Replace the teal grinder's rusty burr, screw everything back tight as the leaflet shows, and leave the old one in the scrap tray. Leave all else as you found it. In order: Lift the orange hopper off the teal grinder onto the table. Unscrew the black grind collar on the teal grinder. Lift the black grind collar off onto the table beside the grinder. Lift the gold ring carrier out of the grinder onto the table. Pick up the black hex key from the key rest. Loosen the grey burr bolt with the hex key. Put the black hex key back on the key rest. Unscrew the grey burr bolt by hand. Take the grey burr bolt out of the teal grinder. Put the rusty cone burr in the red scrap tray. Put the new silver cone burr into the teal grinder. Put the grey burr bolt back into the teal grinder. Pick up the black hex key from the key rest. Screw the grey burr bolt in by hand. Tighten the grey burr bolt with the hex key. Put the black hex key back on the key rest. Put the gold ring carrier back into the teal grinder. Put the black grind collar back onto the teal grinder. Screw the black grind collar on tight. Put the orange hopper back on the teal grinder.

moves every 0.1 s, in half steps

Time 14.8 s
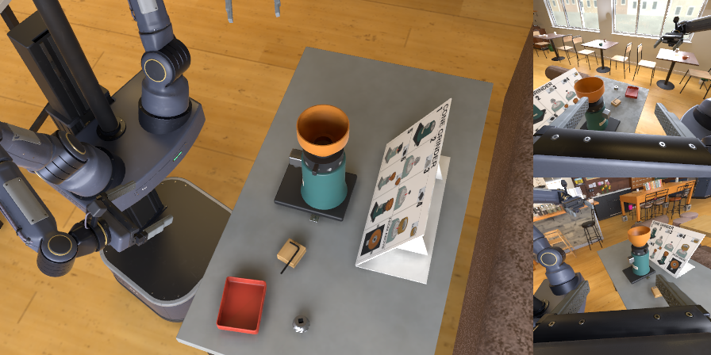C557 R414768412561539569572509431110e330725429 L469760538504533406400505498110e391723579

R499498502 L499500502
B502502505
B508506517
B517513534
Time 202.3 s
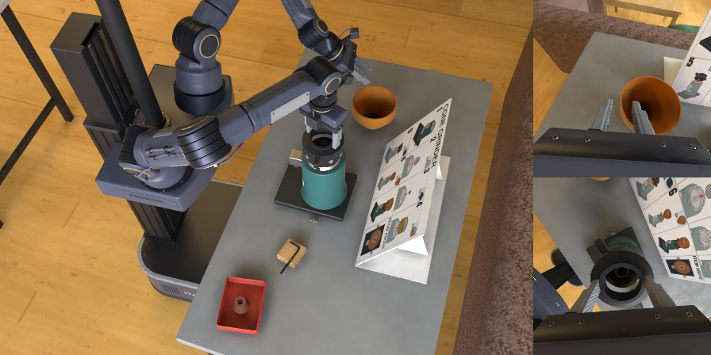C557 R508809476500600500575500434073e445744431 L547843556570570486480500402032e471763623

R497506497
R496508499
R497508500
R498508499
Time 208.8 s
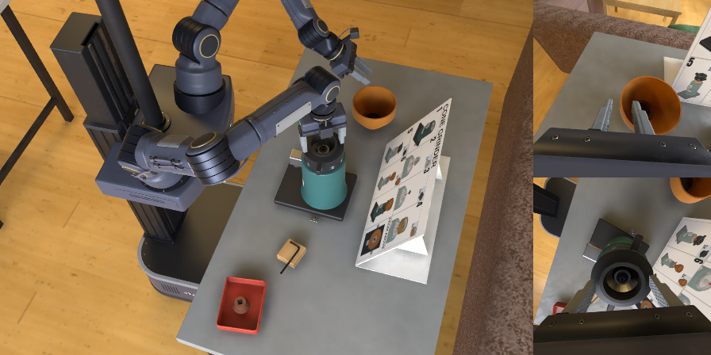C557 R508816476501600500595499532088e448752426 L547843556570570486480500402032e471763623

R498498499500388500500
R498500499500390500500
R497500497500392500500e516532487
R496500499500392500500
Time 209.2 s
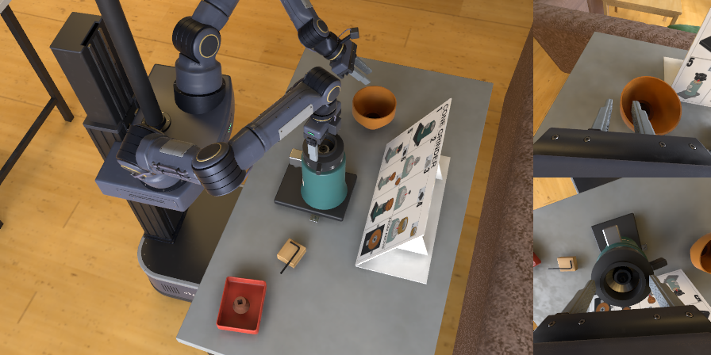C557 R508816476500600501545499589088e450758423 L547843556570570486480500402032e471763623

R497500500500392500500
R497502500500398500500
R498500499500434500500
R498498499500472500500
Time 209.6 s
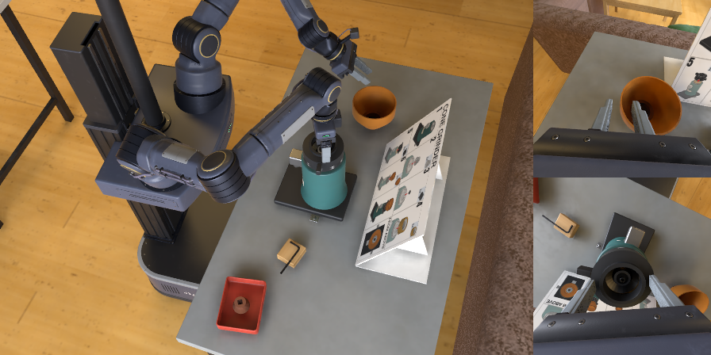C557 R508817476500600501488499599088e452762421 L547843556570570486480500402032e471763623

hold
R497500500498500499460
R496500499498502499460
R496498499500502500460
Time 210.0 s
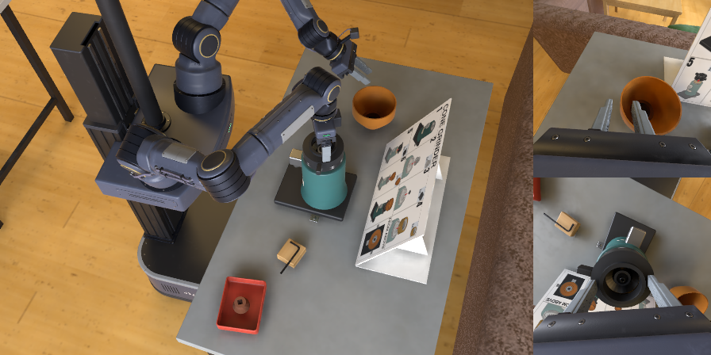C557 R508817476500600500488500599077e452762421 L547843556570570486480500402032e471763623

R498498499500500500460
R500498497500500500460
R500498497500500500490
R500498497500508500490
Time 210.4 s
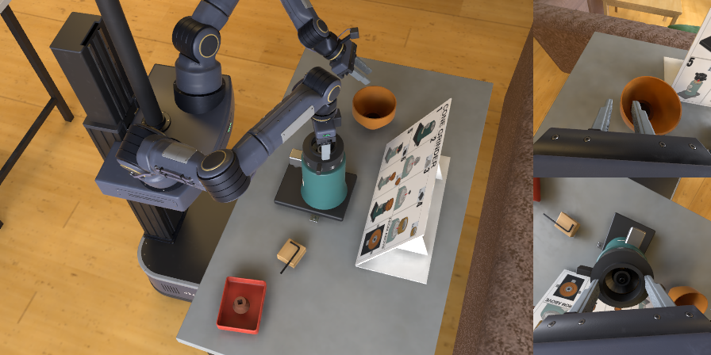C557 R508817477500600500488500599073e452762421 L547843556570570486480500402032e471763623

R498498499500546500490
R500498497500588500500
R500498497500610500500
R500498497500616500500
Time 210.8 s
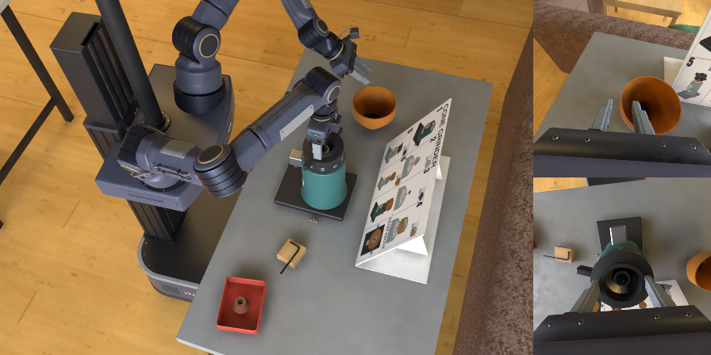C557 R508817477500600500536500593073e451759423 L547843556570570486480500402032e471763623

R498498496498618499500
R498498496498618499500
R498498496498618499500e491480511
R498498496500616500500
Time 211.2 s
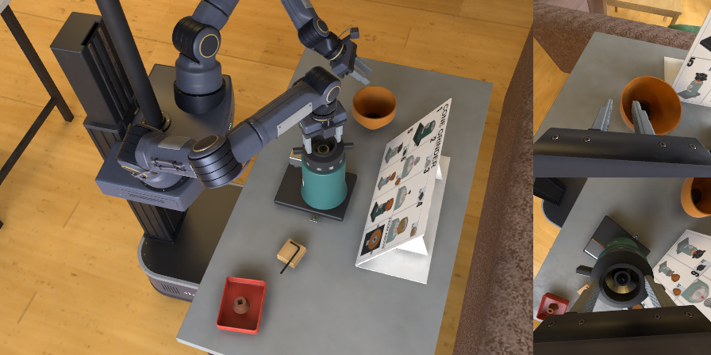C557 R508817477500600500593500537073e449754425 L547843556570570486480500402032e471763623

R498498496500616500500
R497498495500616500500
R497498495499616502500
R497498495499616502500
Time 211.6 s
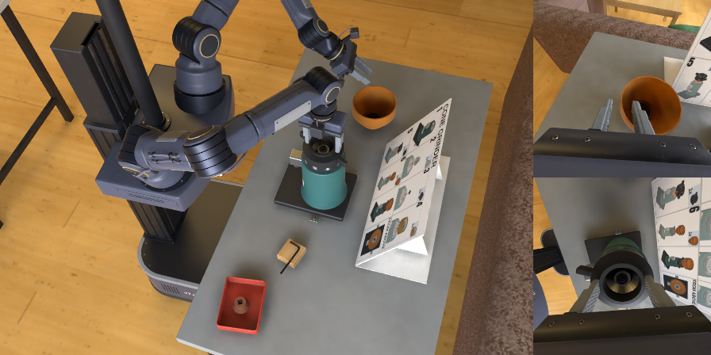C557 R508817477501600500586500449073e447749428 L547843556570570486480500402032e471763623

R497498495499616502500
R495498496499616502500
R495498496499616502500
R495498496499616502500
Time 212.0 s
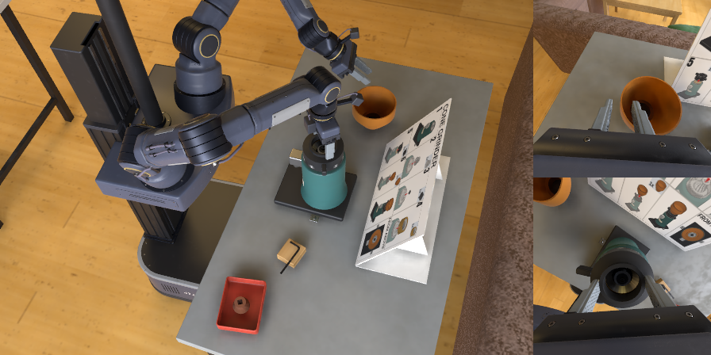C557 R508817477500600500522500403073e445744432 L547843556570570486480500402032e471763623

R495498496500616500500
R495498496500618500500
R494498498500618500500
R494498498500618500500
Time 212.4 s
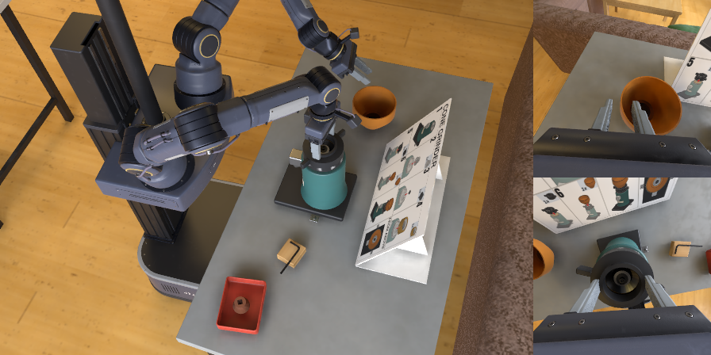C557 R508817476500600500444500417073e443740437 L547843556570570486480500402032e471763623

R494498498500616500500
R496498499500618500500
R496498499500614500500
R496498499500614500500
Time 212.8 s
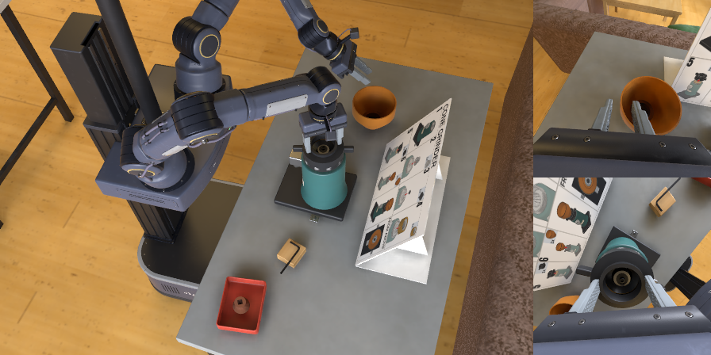C557 R508817476500600500401500485073e442736441 L547843556570570486480500402032e471763623

R496498499500616500500
R496498499500614500500
R496498499500614500500
R498498499500606500500
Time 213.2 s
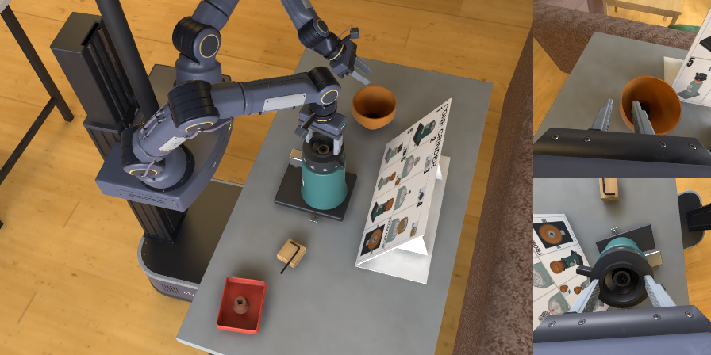C557 R508817476500600500421500561073e440733446 L547843556570570486480500402032e471763623

R498498499500568500500
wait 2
R498498499500500500500
hold
R498498499500500500515
hold
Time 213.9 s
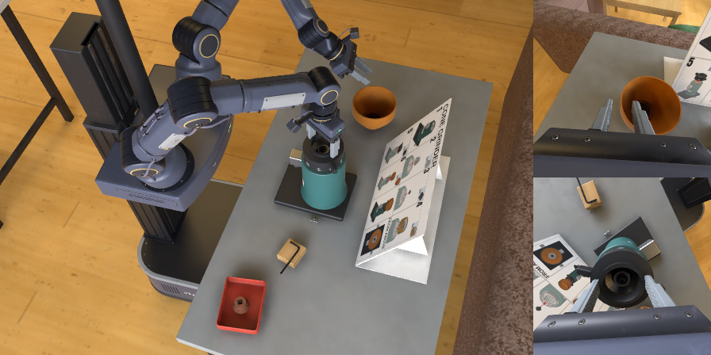C557 R508817476500600500436500576073e440732448 L547843556570570486480500402032e471763623

hold
hold
hold
hold
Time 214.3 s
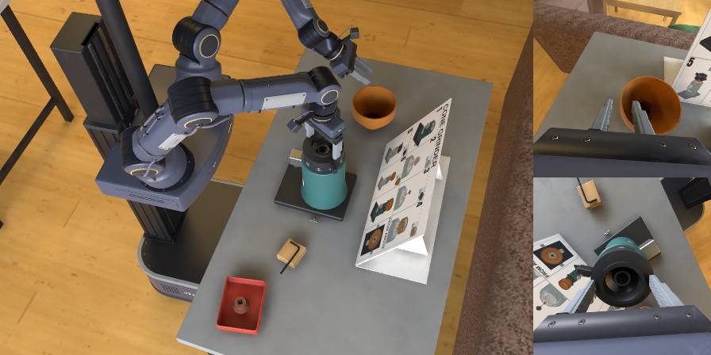C557 R508817476500600500436500576088e440733448 L547843556570570486480500402032e471763623

R496498499500492500500
R496498499500456500500
R497498497500414500500
R497498497500392500500
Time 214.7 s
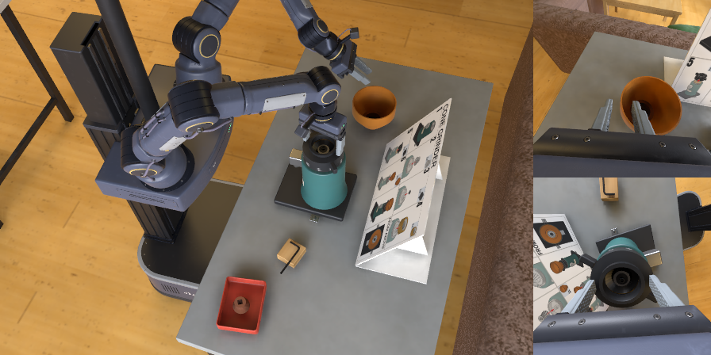C557 R508817476499600500416500554088e440733446 L547843556570570486480500402032e471763623

R498498499501386498500
R497498500500386500500
R497498500500386500500
R498498499500386500500
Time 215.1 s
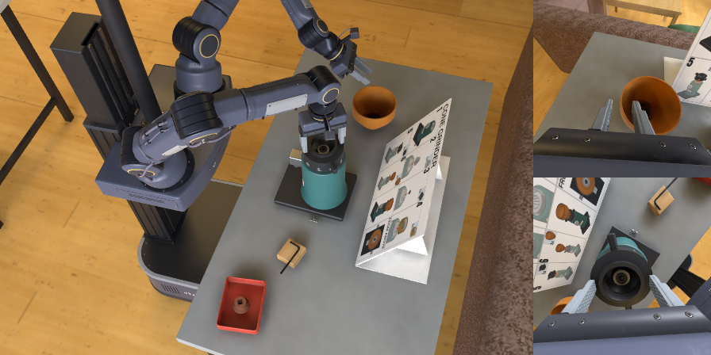C557 R508817476500600500406500467088e441736441 L547843556570570486480500402032e471763623

R497500497500384500500
R497500497500386500500
R498498499500386500500
R498498499500386500500
